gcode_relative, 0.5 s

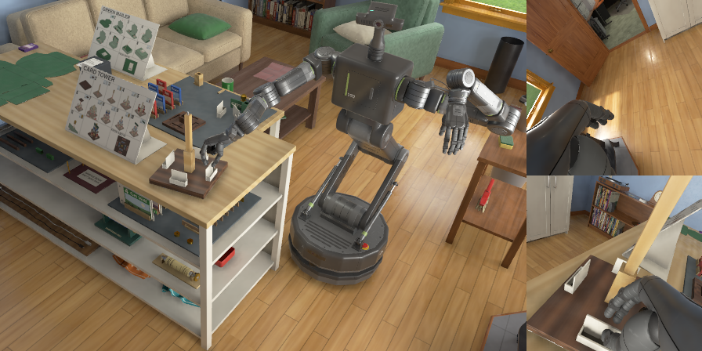R 725 -276 85, 32 3 -95, 33 -94 8, 14, tips 15 33 124, 24 61 125, 6 61 125, -10 40 63, -22 40 57. L 277 429 293, 0 0 -100, -86 -50 0, 96, tips 15 12 123, 21 -106 124, 4 -106 125, -13 -107 122, -28 -104 102. Base. Camera 1833 759 1183, -65 -46 -60, -62 79 7

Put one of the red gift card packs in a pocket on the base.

T1 G91 G1 X-59.2 Y-62.0 Z40.0 A-1.9 B7.2 C9.4 S25.1
T1 M100 (thumb) 0.0 -6.7 0.0
T1 M100 (index) 0.0 5.9 0.0
T1 M100 (middle) 0.0 4.9 0.0
T1 M100 (ring) 0.0 0.0 1.1
T1 M100 (little) -0.3 -0.1 1.6
